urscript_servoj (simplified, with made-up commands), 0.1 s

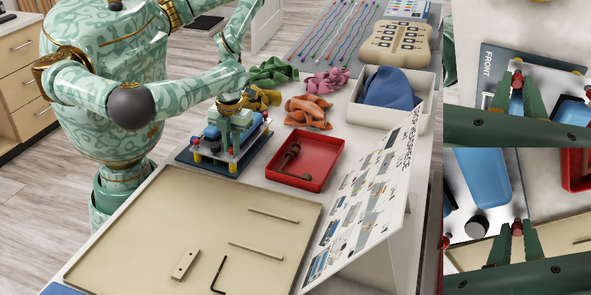R joints 109 24 -102 105 -116 96 -35, 469 -66 89, 1 0 -100, 100 -6 1, 17. L joints 124 39 -119 134 -110 81 -27, 367 154 87, 0 1 -100, 100 -6 -1, 17. Torso joints 242. Base. Camera 881 -895 737, -39 72 -57, 90 44 -6
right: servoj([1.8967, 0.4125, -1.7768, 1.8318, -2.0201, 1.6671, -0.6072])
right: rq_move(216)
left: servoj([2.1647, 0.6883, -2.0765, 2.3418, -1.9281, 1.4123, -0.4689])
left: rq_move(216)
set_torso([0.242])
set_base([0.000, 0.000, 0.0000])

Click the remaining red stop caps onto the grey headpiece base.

right: servoj([1.8844, 0.4117, -1.7831, 1.8281, -2.0284, 1.6558, -0.6032])
right: rq_move(255)
left: servoj([2.1480, 0.6860, -2.0866, 2.3365, -1.9460, 1.4009, -0.4624])
left: rq_move(255)
set_base([0.000, 0.000, -0.0001])
